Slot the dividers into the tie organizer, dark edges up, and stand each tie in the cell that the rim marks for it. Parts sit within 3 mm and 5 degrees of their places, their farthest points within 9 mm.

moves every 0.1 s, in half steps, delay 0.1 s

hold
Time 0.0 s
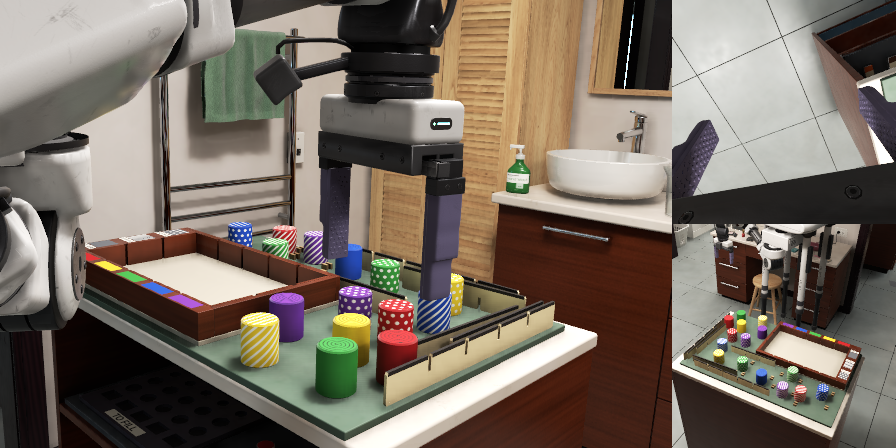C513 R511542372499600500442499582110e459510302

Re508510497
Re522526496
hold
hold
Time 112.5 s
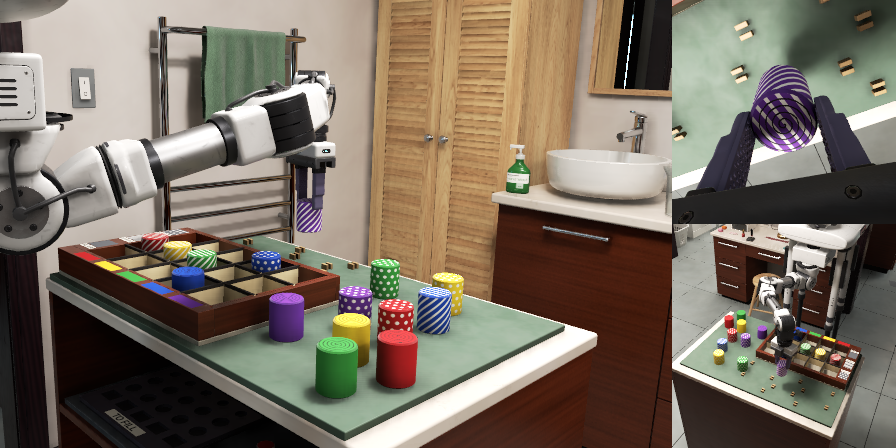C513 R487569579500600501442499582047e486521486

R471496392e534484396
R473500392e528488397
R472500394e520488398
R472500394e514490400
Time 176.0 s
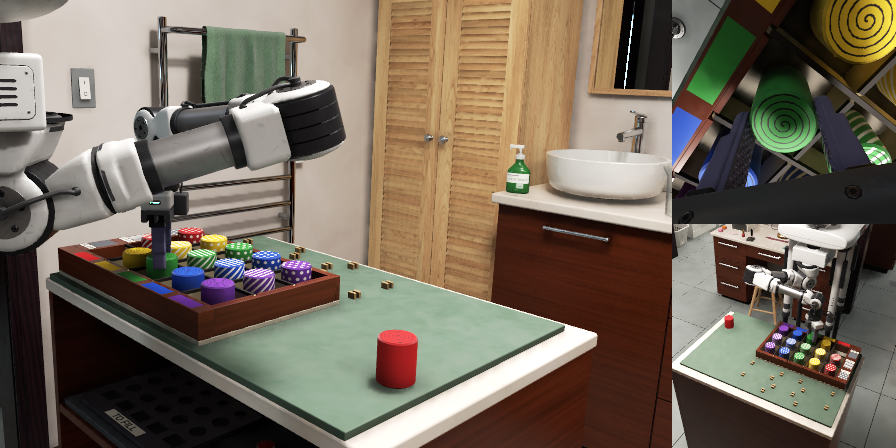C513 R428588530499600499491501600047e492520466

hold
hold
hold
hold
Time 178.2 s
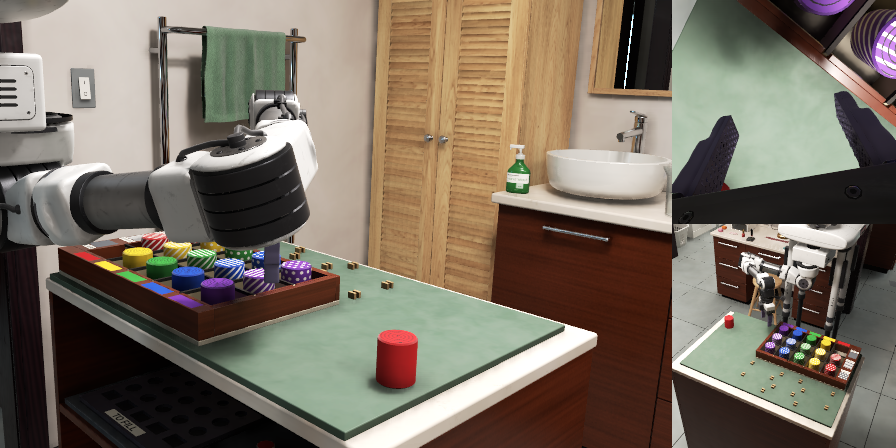C513 R483578487499600500490499600076e480534396

R590500431e465510453
R588500429e460478456
R588500429e464474465
R588502429e473492472
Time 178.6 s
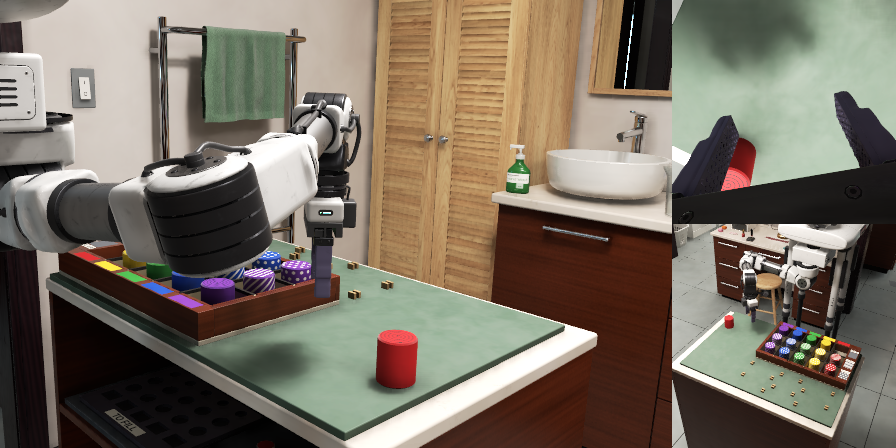C513 R502578473499600500490499600076e473532387

R590506431e484510481
R584512436e488514485
R565520449e495516492
R541524468e495514492
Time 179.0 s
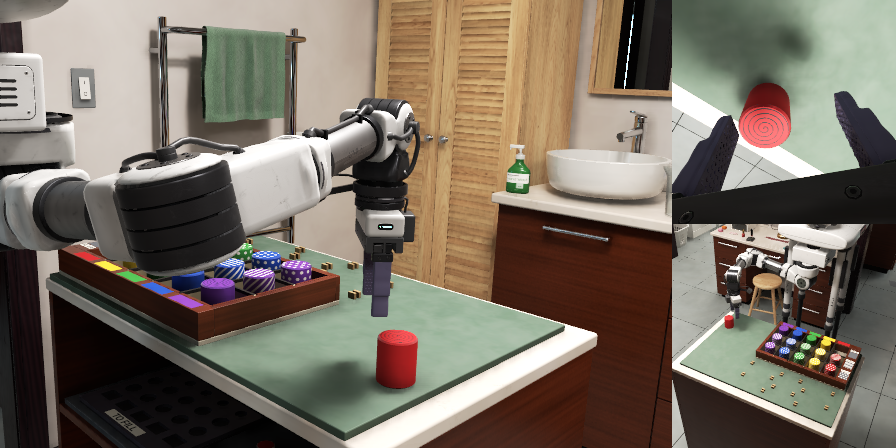C513 R520579459499600501490499600076e471535384

R521518484
hold
hold
hold
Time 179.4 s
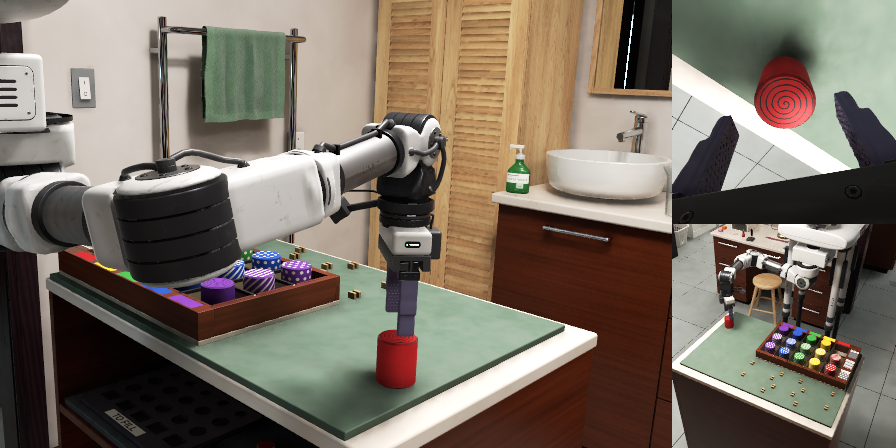C513 R524582456499600501490499600076e471536384

hold
R500518502
R500536502
R500542502
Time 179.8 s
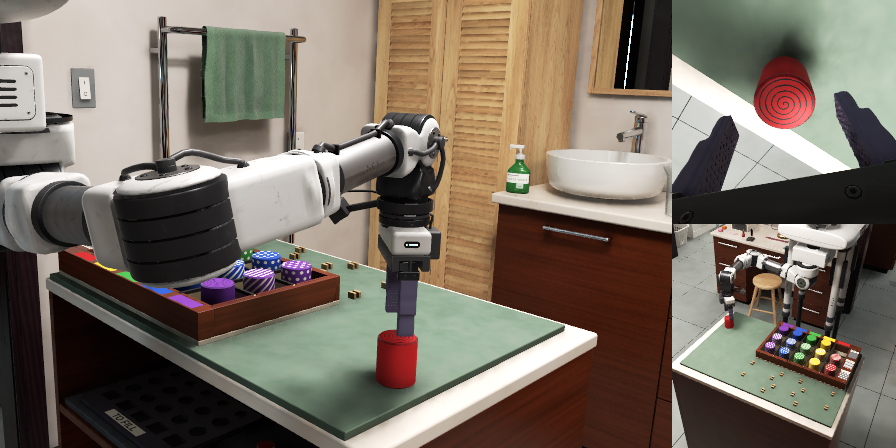C513 R524585457500600501491499600076e471538384

R500536500
R500522500
hold
hold
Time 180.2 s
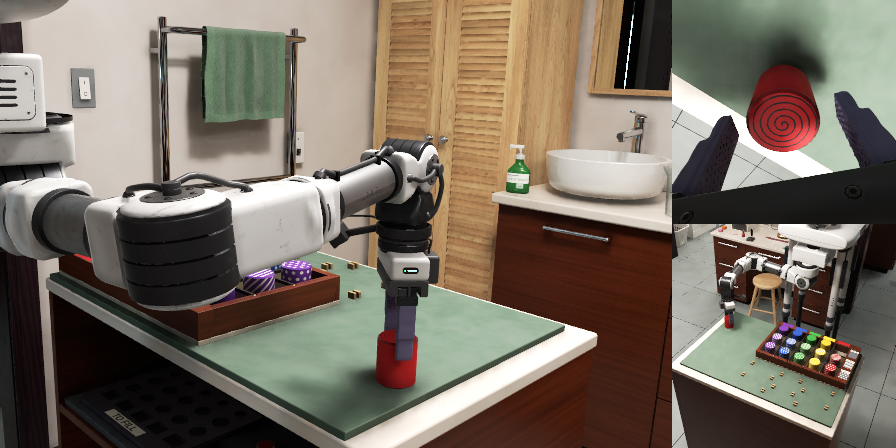C513 R524591457500600501491499600076e471541383

R500498500500500500469
hold
R500500500
hold
hold
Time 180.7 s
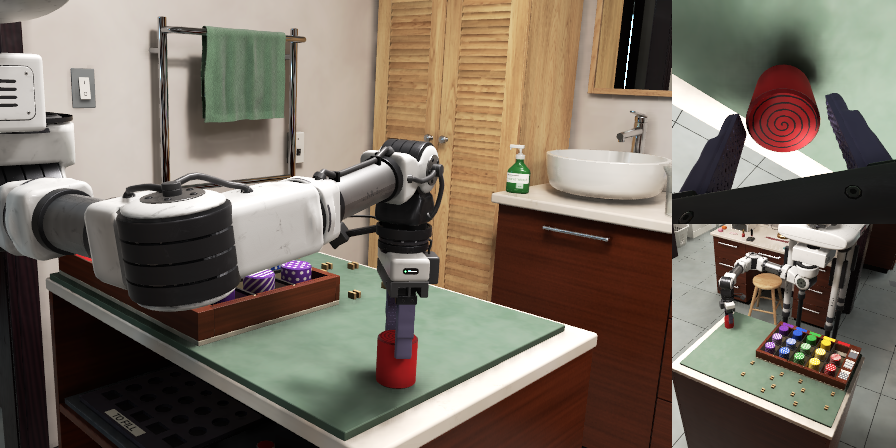C513 R524591457500600501491499600052e471541383

hold
R500496500
R498478500
R496454502e498474500
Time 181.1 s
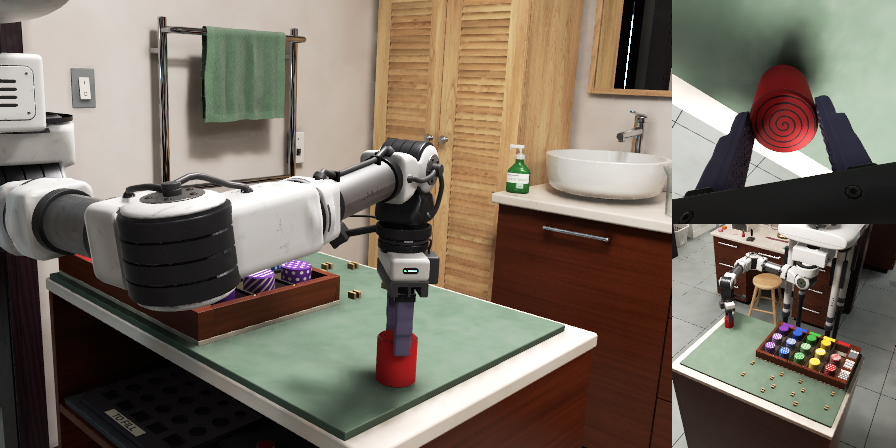C513 R524589457500600501491499600048e471540383

R483428514500500500497e501458506
R468412527e501450508
R446420545e505456514
R430442561e508462515
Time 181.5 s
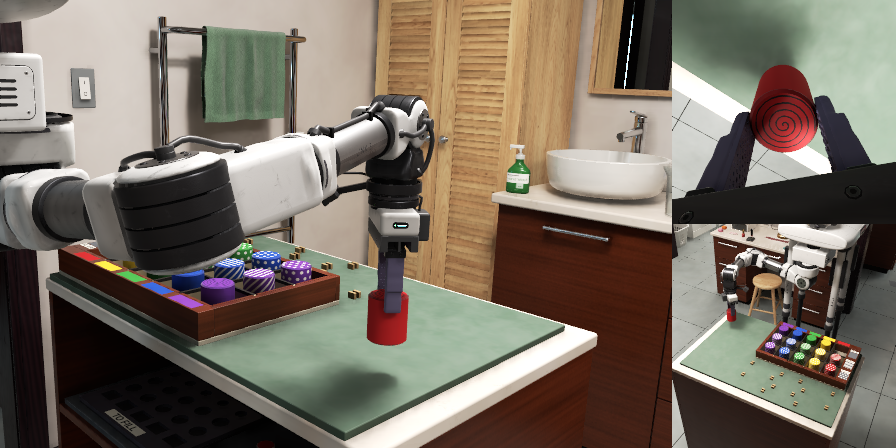C513 R517573462500600501491499600047e471531385

R418466570e514472523
R415482573e516476525
R413492575e521480528
R413498575e523476534
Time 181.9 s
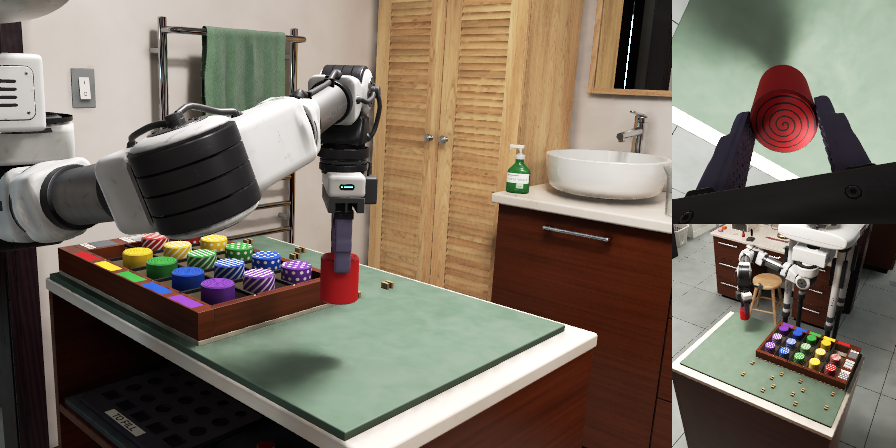C513 R499569476500600500491500600047e474526390

R413500575
R413500575
R413500575
R411500575e533470567
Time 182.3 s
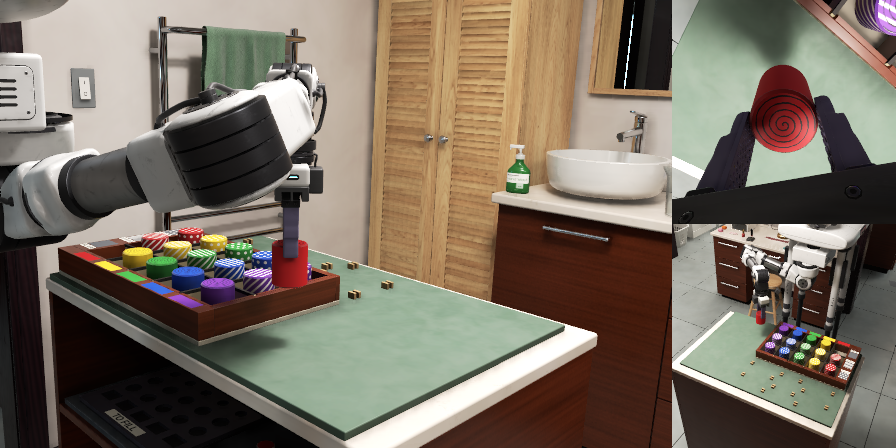C513 R481569491500600500491500600047e481521401

R413500575e529462574
R413500575e528462584
R413500575e535486595
R411500575e539502609
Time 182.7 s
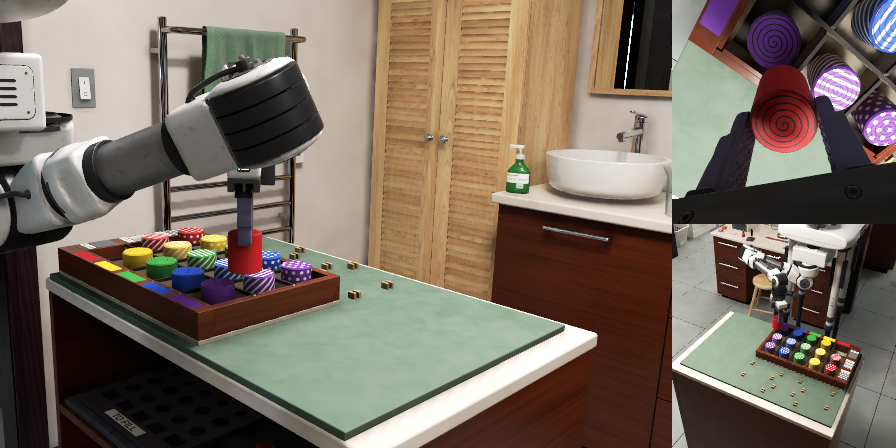C513 R463569506500600499491501600047e487514419

R413500575
R413498575e524498618
R413500573e516506625
R413500575e506504628
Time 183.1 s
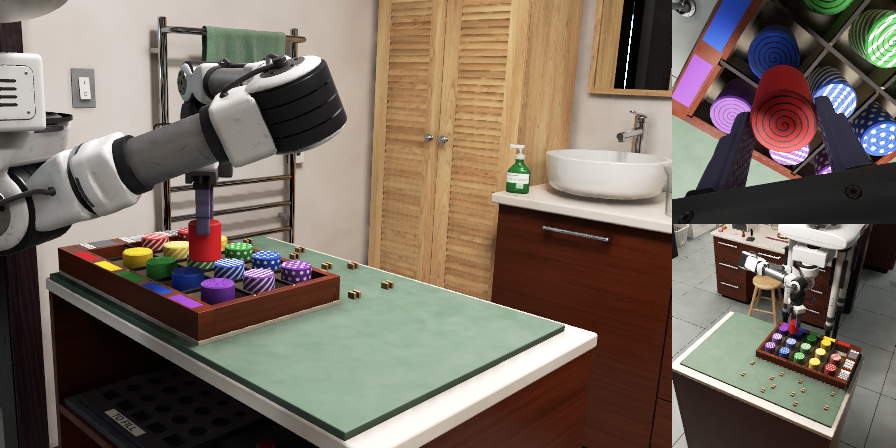C513 R444569521500600499491501600047e492514444

R413500575e499512633
R411500575e486506630
R411500573e474496621
R413500573e461484614
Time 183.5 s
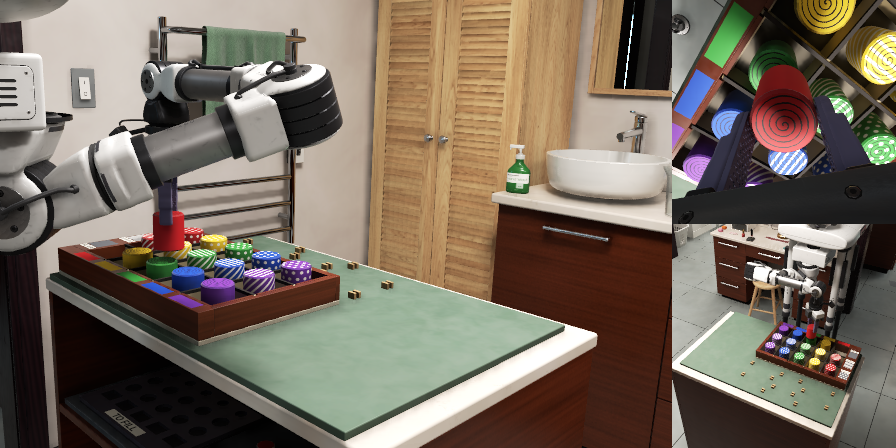C513 R426569536500600499491501600047e489514471

R413500575e459504617
R413502575e455522617
R415510573
R420520568
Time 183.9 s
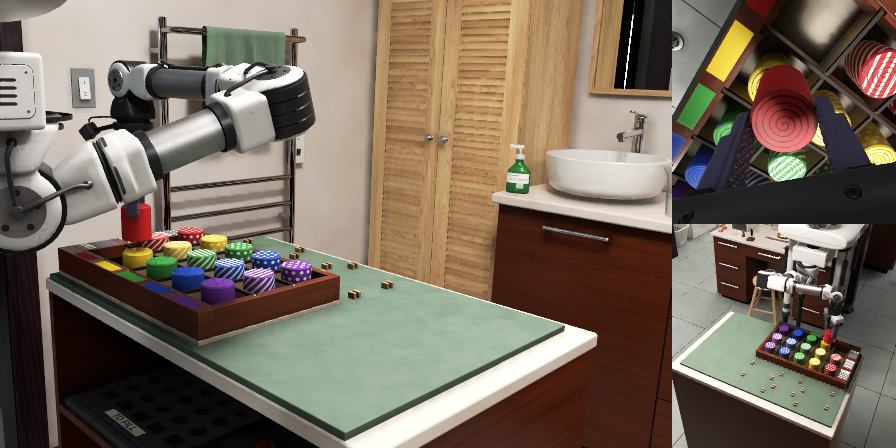C513 R408570551500600499491501600047e479516495

R439528550
R463534532
R485524513
hold
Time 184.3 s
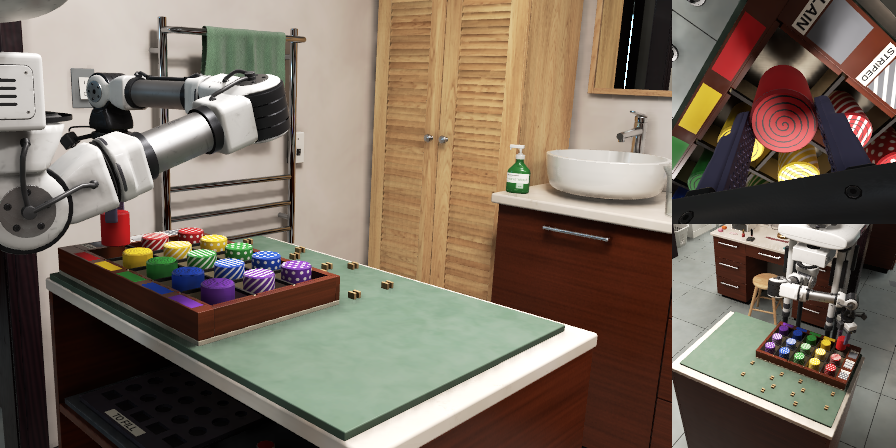C513 R399575558500600499491501600047e472519505

R500500500
hold
R502502500
R502516500
R502532500
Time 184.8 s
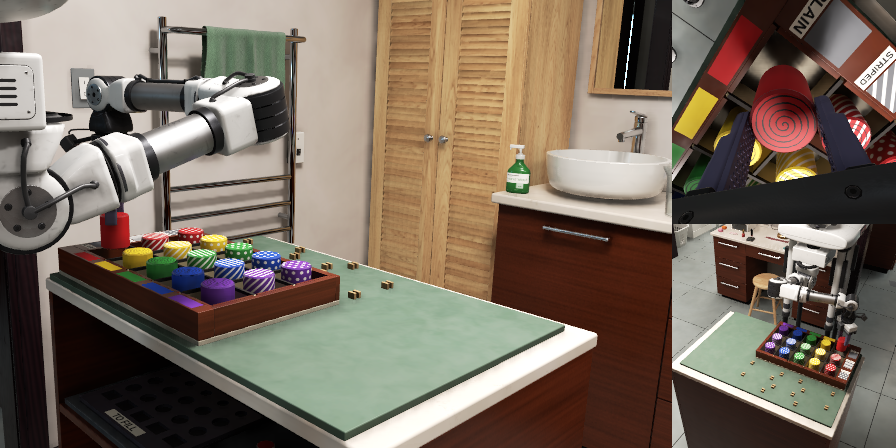C513 R399576558499600500491500600047e472520505

R502550500e504520504
R500556500e504520504
R500548500
R500532500500500500521
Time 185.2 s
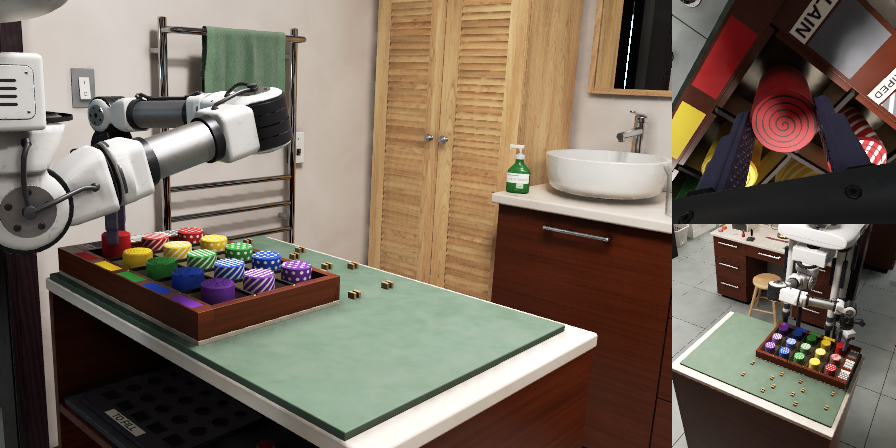C513 R399587558499600499491501600047e473524506

R500514500
R500504500
hold
hold
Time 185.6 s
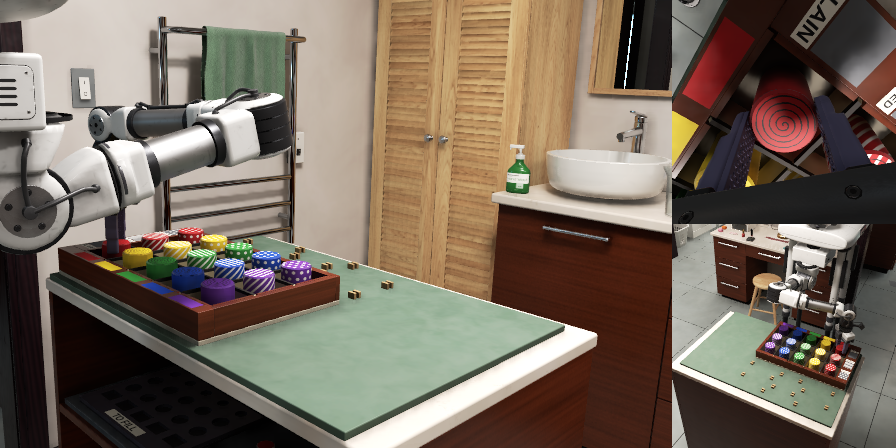C513 R399589558499600499491500600057e473525506

hold
hold
hold
R500484500
R500464500
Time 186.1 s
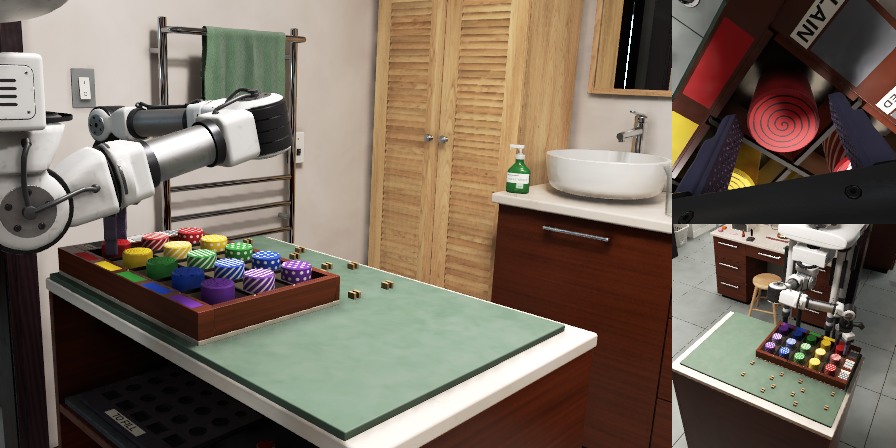C513 R399589558499600499491501600068e473525506

R500438500
R500420500e493460491
R500410500e491454489
R500410500e489454489
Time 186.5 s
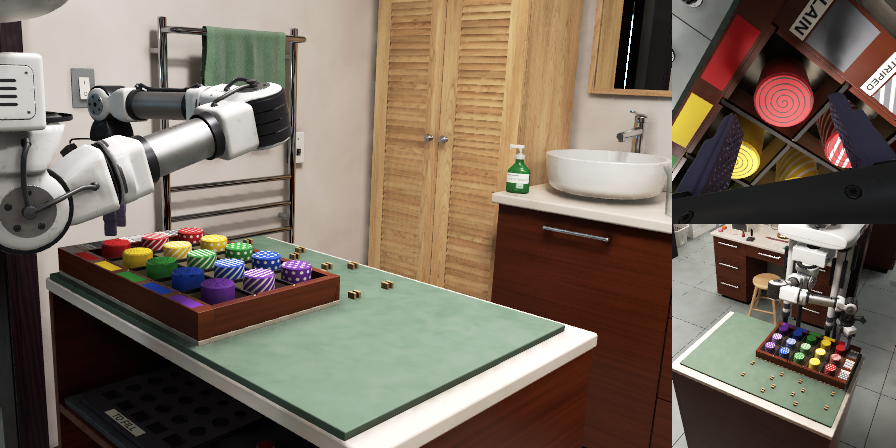C513 R399575559499600500491500600068e472517504

R500428500e491468493
R500450500
R500476500
R500492500
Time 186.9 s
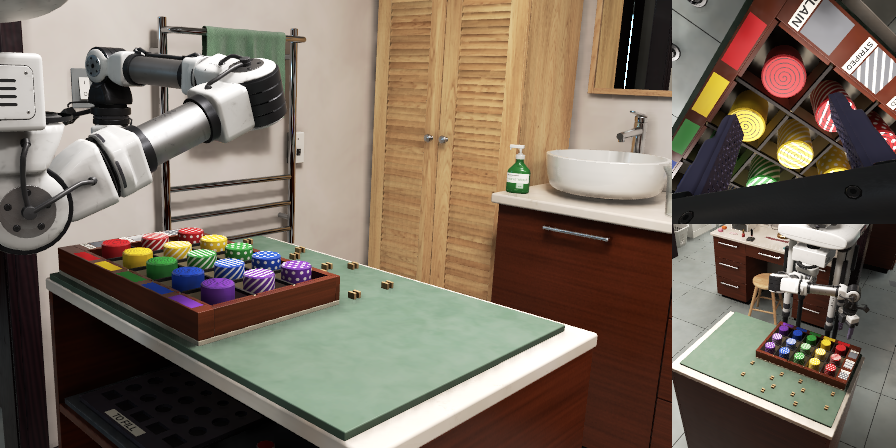C513 R399562558499600500491500600068e470513503

hold
hold
hold
hold
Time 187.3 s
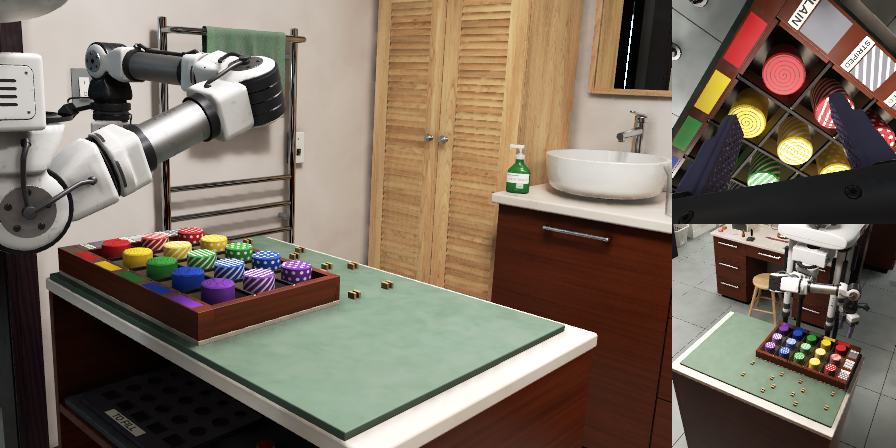C513 R399561558499600500491500600068e470512503

hold
hold
hold
hold
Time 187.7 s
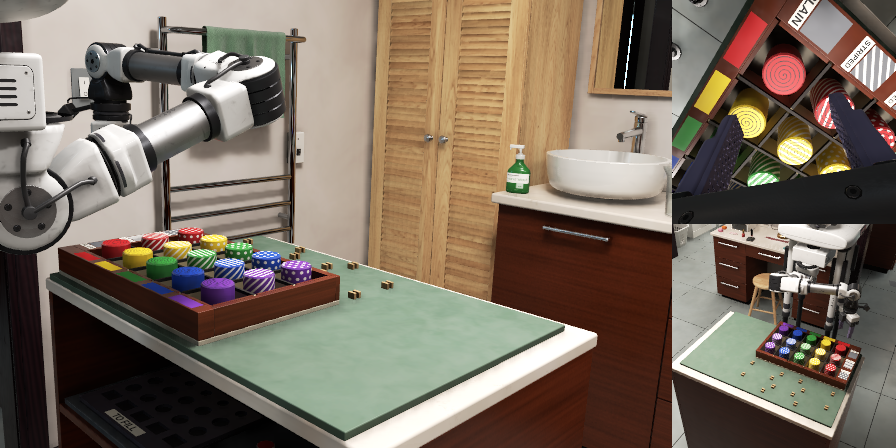C513 R399561558499600500491500600068e470513503

done
